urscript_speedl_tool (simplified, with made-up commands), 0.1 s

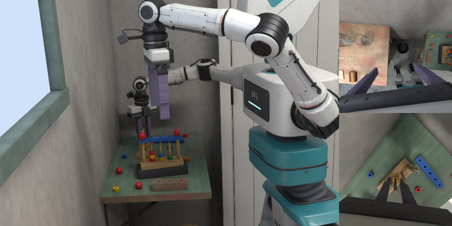R -154 690 1927, -1 100 0, 85 1 53, 32. L -47 335 1186, 0 100 0, -21 0 98, 128. Base. Camera 750, -2 28 96, 100 6 0

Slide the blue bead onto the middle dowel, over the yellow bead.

right: speedl(in_tool([-0.002, -0.010, -0.229, 0.01, 0.01, -0.05]), a=5)
right: rq_move(190)
left: speedl(in_tool([0.000, 0.000, 0.000, 0.00, 0.00, 0.00]), a=5)
left: rq_move(0)
set_base([0.000, 0.000, 0.00])
